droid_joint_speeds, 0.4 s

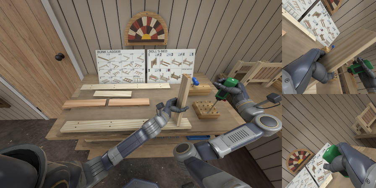R joints -13 42 63 98 48 -76 16, 599 -300 1100, 62 78 -3, 78 -61 14, 3, tips 15 26 127, 21 49 117, 5 39 112, -12 43 114, -28 54 106. L joints 0 18 -46 96 -15 -28 124, 512 -154 990, 30 -95 -1, -94 -30 16, 34, tips 16 -24 122, 20 -77 124, 4 -69 124, -13 -73 120, -28 -84 109. Torso joints 553. Base. Head 10 44. Camera 114 13 1418, 71 13 -69, 18 -98 0

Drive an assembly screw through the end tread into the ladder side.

[0.23, 0.29, -0.17, 0.04, -0.14, -0.33, 0.11, 1.00, 0.000, 0.000, 0.000, 0.000, 0.000, 0.000, 0.000, 0.000, 0.000, 0.000, 0.000, 0.000, 0.000, 0.000, 0.000, 0.09, 0.42, 0.01, -0.19, 0.88, -0.43, -0.01, 0.80, 0.000, 0.000, 0.000, 0.000, 0.000, 0.000, 0.000, 0.000, 0.000, 0.000, 0.000, 0.000, 0.000, 0.000, 0.000, -0.001, 0.000, 0.000, 0.000, 0.00, 0.00]
